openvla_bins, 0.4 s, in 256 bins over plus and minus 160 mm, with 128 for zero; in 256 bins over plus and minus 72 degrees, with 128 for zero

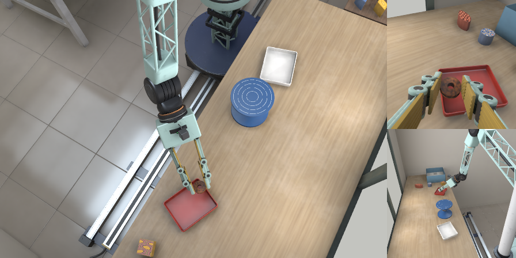R 15 177 1064, 31 89 32, -94 34 -4, 40. Camera 1139, -8 -35 -93

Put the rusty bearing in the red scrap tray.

104 165 122 128 129 130 44
